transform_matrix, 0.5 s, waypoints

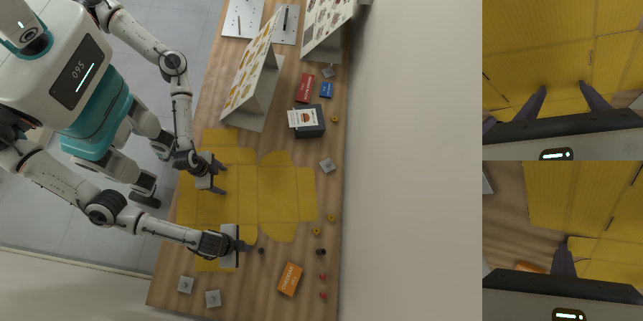R 716 -287 803, 37 10 -92, -30 95 -2, 0. L 548 -76 798, 34 11 -94, -31 95 0, 86. Base. Camera 738 -308 1815, -14 31 -94, 95 31 -4
right matrix: -0.878 -0.304 0.370 0.716 -0.289 0.952 0.097 -0.287 -0.382 -0.021 -0.924 0.803; gripper: 0.000
left matrix: -0.891 -0.306 0.336 0.548 -0.286 0.952 0.108 -0.076 -0.352 0.000 -0.936 0.798; gripper: 0.086
base: 0.000 0.000 0.000

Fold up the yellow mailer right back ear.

right matrix: -0.882 -0.347 0.318 0.710 -0.288 0.932 0.220 -0.264 -0.373 0.103 -0.922 0.837
left matrix: -0.895 -0.304 0.327 0.547 -0.287 0.953 0.102 -0.076 -0.342 -0.003 -0.940 0.784
